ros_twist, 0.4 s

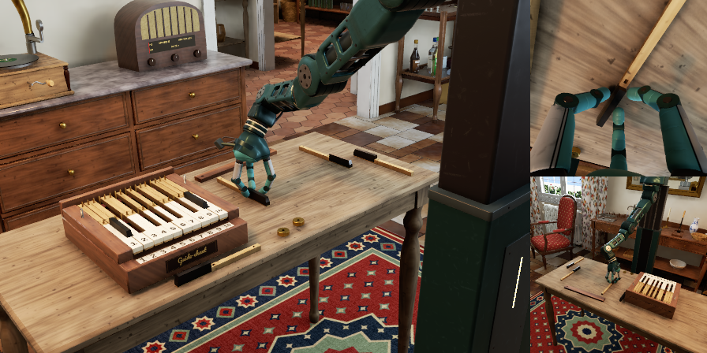R 561 -32 28, 1 -1 -100, 0 -100 1, 29, tips 0 -23 153, 20 11 152, -20 11 152. Base. Camera -562 827 680, 71 -57 -40, -64 -77 -3

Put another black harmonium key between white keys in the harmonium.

twist: {linear: {x: 0.000, y: 0.000, z: 0.000}, angular: {x: 0.00, y: 0.00, z: 0.00}}
gripper: {position: 0.015}
thumb: {thumb_x: 0.000, thumb_y: 0.026, thumb_z: 0.001}
index: {index_x: -0.015, index_y: -0.007, index_z: 0.000}
middle: {middle_x: 0.017, middle_y: -0.007, middle_z: 0.000}
cmd_vel: {linear: {x: 0.000, y: 0.000}, angular: {z: 0.000}}
